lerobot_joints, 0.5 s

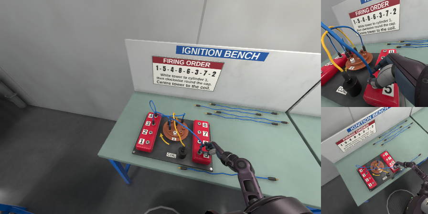R joints -22 20 26 97 80 -46 -1, 375 -303 934, 35 70 -62, 89 -45 0, 6, tips 13 25 104, 13 52 106, 5 36 61, -8 34 54, -18 32 48. Torso joints 845. Base. Camera 128 -21 1568, 68 -15 -71, -22 -98 0
{"j1.pos": -21.7, "j2.pos": 20.3, "j3.pos": 26.2, "j4.pos": 97.0, "j5.pos": 79.5, "j6.pos": -46.1, "j7.pos": -0.7, "grip.pos": 8, "thumb_x.pos": 12.8, "thumb_y.pos": 25.5, "thumb_z.pos": 104.4, "index_x.pos": 13.1, "index_y.pos": 52.2, "index_z.pos": 105.9, "middle_x.pos": 5.0, "middle_y.pos": 36.1, "middle_z.pos": 61.0, "ring_x.pos": -8.2, "ring_y.pos": 34.0, "ring_z.pos": 54.4, "little_x.pos": -17.8, "little_y.pos": 32.3, "little_z.pos": 48.5, "t1.pos": 845.5, "forward.pos": 0.0, "left.pos": 0.0, "turn_left.pos": 0.0}

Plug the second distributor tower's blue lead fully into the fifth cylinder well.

{"j1.pos": -20.9, "j2.pos": 20.0, "j3.pos": 26.5, "j4.pos": 94.2, "j5.pos": 82.9, "j6.pos": -46.7, "j7.pos": -3.8, "grip.pos": 1, "thumb_x.pos": 13.2, "thumb_y.pos": 38.2, "thumb_z.pos": 102.0, "index_x.pos": 14.9, "index_y.pos": 37.9, "index_z.pos": 103.0, "middle_x.pos": 5.7, "middle_y.pos": 36.4, "middle_z.pos": 60.7, "ring_x.pos": -8.2, "ring_y.pos": 33.5, "ring_z.pos": 53.6, "little_x.pos": -18.1, "little_y.pos": 33.4, "little_z.pos": 48.6, "t1.pos": 845.4, "forward.pos": 0.0, "left.pos": 0.1, "turn_left.pos": 0.0}
